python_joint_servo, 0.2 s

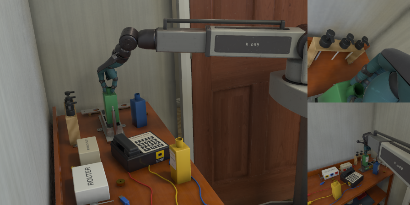R joints 23 94 154 -17 -61 30, 715 -322 204, 0 1 -100, 66 -75 -1, 15, tips 15 31 122, 24 61 123, 5 62 123, -8 29 65, -17 31 57. Torso joints 661. Base. Camera 937 1016 666, -27 -89 -37, -95 31 -7
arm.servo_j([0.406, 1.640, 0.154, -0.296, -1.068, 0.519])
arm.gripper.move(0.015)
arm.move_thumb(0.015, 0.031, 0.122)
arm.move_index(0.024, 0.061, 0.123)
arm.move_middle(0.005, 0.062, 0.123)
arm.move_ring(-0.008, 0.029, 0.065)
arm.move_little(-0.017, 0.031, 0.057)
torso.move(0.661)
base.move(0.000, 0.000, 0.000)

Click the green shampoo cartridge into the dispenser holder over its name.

arm.servo_j([0.406, 1.641, 0.154, -0.296, -1.069, 0.518])
arm.gripper.move(0.001)
arm.move_thumb(0.017, 0.049, 0.116)
arm.move_index(0.022, 0.052, 0.121)
arm.move_middle(0.006, 0.054, 0.120)
arm.move_ring(-0.008, 0.028, 0.064)
arm.move_little(-0.016, 0.031, 0.057)
